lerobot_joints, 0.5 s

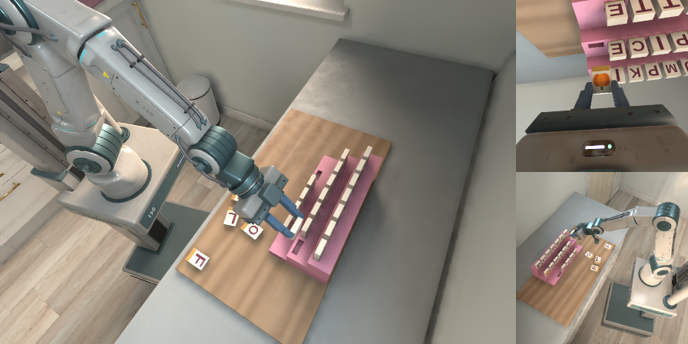R joints -17 15 -24 121 1 2 11, 613 -67 187, 68 -16 -72, 26 97 3, 35. Torso joints 513. Base. Camera 670 -281 718, -26 50 -83, 95 30 -11
{"j1.pos": -16.8, "j2.pos": 14.7, "j3.pos": -24.2, "j4.pos": 120.7, "j5.pos": 0.8, "j6.pos": 2.0, "j7.pos": 10.5, "grip.pos": 32, "t1.pos": 512.9, "forward.pos": 0.0, "left.pos": 0.0, "turn_left.pos": 0.0}

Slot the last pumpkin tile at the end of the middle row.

{"j1.pos": -12.6, "j2.pos": 20.9, "j3.pos": -21.0, "j4.pos": 125.8, "j5.pos": 0.2, "j6.pos": -14.6, "j7.pos": 10.3, "grip.pos": 23, "t1.pos": 512.9, "forward.pos": 0.0, "left.pos": 0.0, "turn_left.pos": 0.0}
